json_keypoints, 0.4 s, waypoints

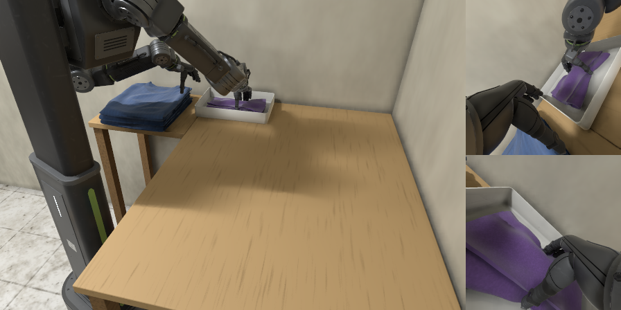R 614 -96 25, 2 1 -100, 92 39 3, 81, tips 13 -11 103, 18 80 106, 3 91 105, -10 90 102, -23 87 86. L 455 33 127, 17 0 -98, -98 -2 -17, 81, tips 13 11 103, 17 -89 104, 3 -90 105, -11 -90 102, -24 -88 86. Base. Camera -457 -866 612, 67 51 -54, 60 -80 0
{"right": {"points": [610.7, -97.4, 144.6, 567.3, -115.7, 23.3, 659.8, -76.2, 25.9], "thumb": [12.9, -10.9, 102.9], "index": [17.6, 80.0, 106.2], "middle": [3.3, 90.5, 105.1], "ring": [-10.3, 90.3, 101.8], "little": [-23.4, 87.2, 86.1]}, "left": {"points": [433.6, 32.1, 245.6, 405.0, 31.6, 118.6, 504.1, 33.8, 136.2], "thumb": [13.0, 10.7, 103.2], "index": [17.3, -89.1, 104.1], "middle": [3.4, -90.0, 105.0], "ring": [-10.9, -90.3, 102.2], "little": [-23.8, -87.9, 85.7]}, "base": [0.0, 0.0, 0.000]}

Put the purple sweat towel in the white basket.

{"right": {"points": [611.2, -97.6, 162.9, 566.6, -116.6, 42.1, 659.1, -77.1, 43.6], "thumb": [13.0, -10.8, 102.9], "index": [17.7, 77.9, 106.8], "middle": [3.3, 91.3, 105.1], "ring": [-10.8, 90.6, 102.3], "little": [-23.6, 88.0, 85.9]}, "left": {"points": [433.7, 31.9, 245.5, 405.4, 31.4, 118.6, 503.9, 33.5, 136.1], "thumb": [12.2, 10.1, 102.6], "index": [17.3, -89.1, 104.2], "little": [-23.7, -88.0, 85.8]}}
